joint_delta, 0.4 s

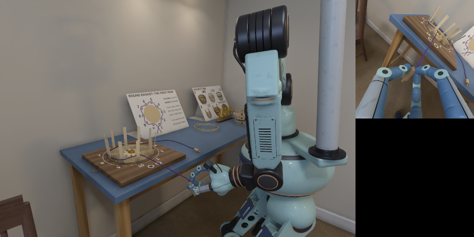R joints -61 58 134 87 -72 100, 291 141 826, 77 -48 -42, -48 -87 11, 7, tips 0 -16 146, 7 6 143, -4 8 142. Torso joints 283. Base. Camera 349 749 1198, -1 -97 -23, -100 1 0

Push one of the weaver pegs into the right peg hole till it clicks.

R414691340646286476512t500527483i476484478m522482479 B500500500
